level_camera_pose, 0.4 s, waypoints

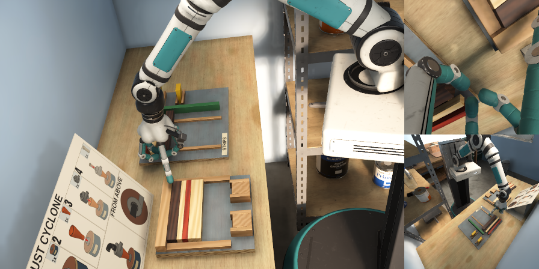R -250 912 961, -4 100 0, -100 -4 3, 19, tips 0 -17 132, 109 -35 133, 10 14 132, -10 15 132, -109 -35 133. Base. Camera 985, -9 66 75, 99 14 0
R438728490496600500400496503019t500500500i500500500m500500500r500500500l500500500 B500500500

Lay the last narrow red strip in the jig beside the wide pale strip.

R421730524504600499400504504021t500499501i504498496m501501501r500501501l495498496
